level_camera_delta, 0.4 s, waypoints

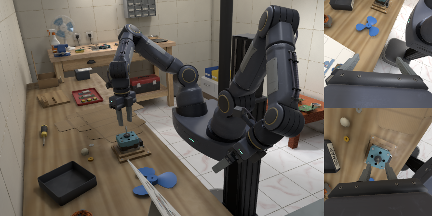R -182 488 1059, 0 100 0, 64 0 77, 40. L 174 462 695, -45 76 46, 71 0 70, 110. Base. Camera 640, -2 38 92, 100 5 0

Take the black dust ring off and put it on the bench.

R500559500 L500500500 B500500500
